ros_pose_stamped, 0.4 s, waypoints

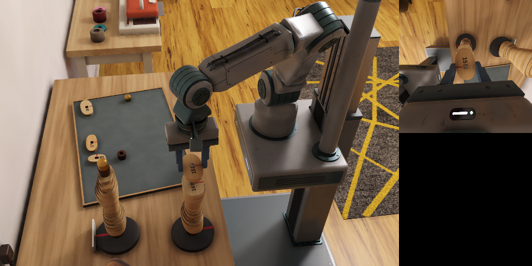R 374 378 282, 0 0 -100, 100 9 0, 47. Base. Camera 438 1070 1014, -9 -73 -67, -99 11 1
pose: {position: {x: 0.3742, y: 0.3783, z: 0.2819}, orientation: {x: 0.673, y: 0.740, z: -0.003, w: 0.000}}
gripper: {position: 0.0469}
base: {forward: 0.0000, left: 0.0000, turn_left: 0.000}

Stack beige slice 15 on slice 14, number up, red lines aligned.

pose: {position: {x: 0.3742, y: 0.3780, z: 0.2368}, orientation: {x: 0.673, y: 0.740, z: -0.004, w: 0.000}}
gripper: {position: 0.0428}
